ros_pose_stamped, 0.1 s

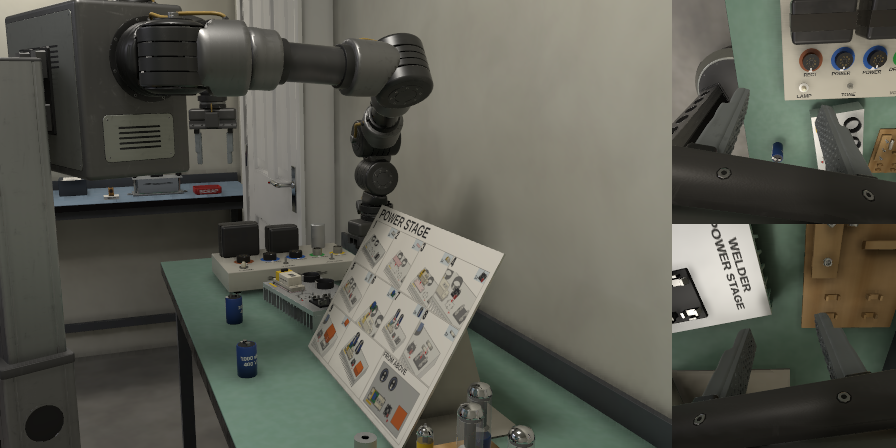R 541 -192 96, 1 1 -100, 99 -15 1, 53. L 438 271 312, 0 0 -100, 82 -57 0, 60. Base. Camera -441 -1248 490, 63 76 -19, 77 -64 -1
right_pose: {position: {x: 0.5407, y: -0.1919, z: 0.0957}, orientation: {x: 0.758, y: 0.653, z: 0.007, w: 0.001}}
right_gripper: {position: 0.0534}
left_pose: {position: {x: 0.4384, y: 0.2711, z: 0.3121}, orientation: {x: 0.886, y: 0.463, z: 0.001, w: 0.001}}
left_gripper: {position: 0.0598}
base: {forward: 0.0000, left: 0.0000, turn_left: 0.000}

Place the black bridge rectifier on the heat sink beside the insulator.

right_pose: {position: {x: 0.5577, y: -0.2490, z: 0.0876}, orientation: {x: 0.755, y: 0.656, z: 0.001, w: 0.002}}
left_pose: {position: {x: 0.4383, y: 0.2711, z: 0.3121}, orientation: {x: 0.886, y: 0.463, z: 0.001, w: 0.001}}
base: {forward: -0.0001, left: 0.0000, turn_left: -0.001}
